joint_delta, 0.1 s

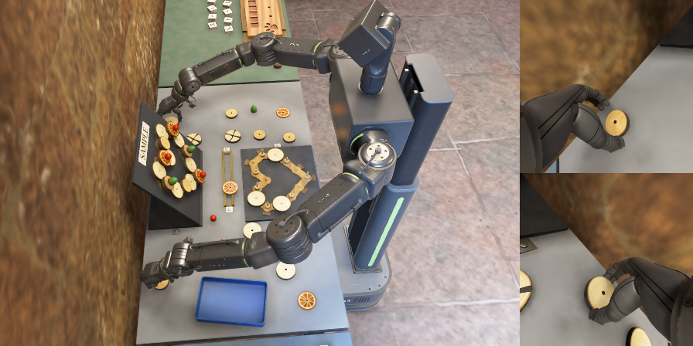R joints 70 42 -84 59 74 -39 11, 681 -306 21, 1 0 -100, 98 18 1, 55, tips 13 6 104, 20 73 105, 5 74 105, -8 34 52, -17 33 47. L joints 85 41 -113 54 102 -29 2, 682 343 31, 0 0 -100, -99 17 0, 58, tips 13 -4 105, 20 -75 105, 5 -75 105, -8 -34 56, -18 -33 50. Torso joints 696. Base. Camera 435 893 1259, -5 -60 -80, -100 8 1

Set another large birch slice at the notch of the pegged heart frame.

R529556503619476450545485t501516499i499491500m500491499r500500499l500500498 L501501499502499500502501t500500500i500500500m500500500r500500499l501500500 B500500500
